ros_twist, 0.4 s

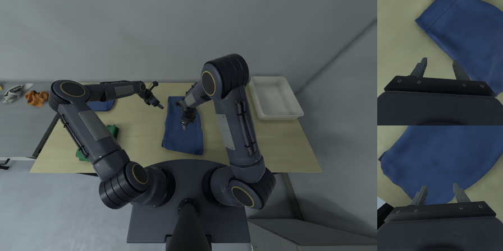R 428 4 100, 1 2 -100, 83 -56 -1, 66. L 586 207 99, 19 -32 -93, -77 -63 6, 65. Base. Head 0 62. Camera 38 1 813, 47 0 -88, 0 -100 0

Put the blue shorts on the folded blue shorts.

right_twist: {linear: {x: 0.042, y: -0.068, z: -0.006}, angular: {x: 0.12, y: 0.00, z: 0.51}}
right_gripper: {position: 0.070}
left_twist: {linear: {x: -0.092, y: -0.029, z: -0.006}, angular: {x: 0.26, y: 0.00, z: -0.56}}
left_gripper: {position: 0.070}
cmd_vel: {linear: {x: 0.000, y: 0.000}, angular: {z: 0.000}}
head: {pan: 0.00, tilt: 0.00}
